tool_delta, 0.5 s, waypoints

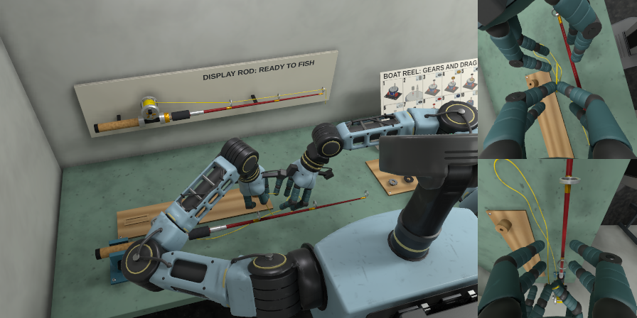R 135 842 702, -40 91 -11, 26 0 -97, 35, tips 18 -26 131, 19 26 131, -19 26 131, -19 -26 131. L 61 817 698, 26 93 27, -5 30 -95, 0, tips 18 5 130, 19 -8 129, -19 -27 131, -19 27 131. Base. Camera 995, 0 70 72, 100 0 0

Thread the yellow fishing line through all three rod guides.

R473513550500500500499t500500500i500500500m500500500r500500500 L431549494483519461500t500496499i500508497m500500500r500500500 B500500500
